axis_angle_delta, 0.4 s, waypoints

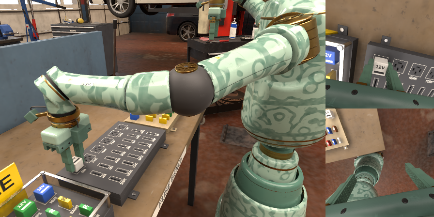R 329 -242 299, 0 0 -100, 0 -100 0, 110. L 548 509 60, 0 1 -100, 1 -100 -1, 27. Base. Camera 172 838 427, 33 -84 -43, -93 -36 -1

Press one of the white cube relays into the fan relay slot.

right position: 0.1 0.1 0.0; rotation: -0.84 0.55 0.00 0.1
left position: -0.1 -0.1 -0.1; rotation: -0.38 0.92 -0.08 0.7; gripper: 0.0
base: 0.0 0.0 0.0
